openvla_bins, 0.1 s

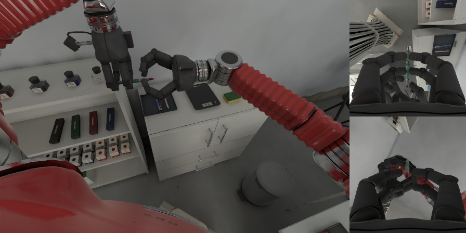R -92 -102 412, -99 13 -8, 14 99 -8, 17, tips 18 -17 131, 18 17 131, -18 17 131, -18 -17 131. L -141 -90 432, 2 63 77, -17 -76 63, 3, tips 19 10 129, 18 -9 129, -18 -9 129, -18 10 130. Camera 1490, 0 -64 -77

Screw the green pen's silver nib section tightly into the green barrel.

134 127 129 128 128 128 37 128 128 128 128 128 128 128 128 128 128 128 128 123 129 128 128 128 128 1 128 128 128 128 128 128 128 128 128 128 128 128
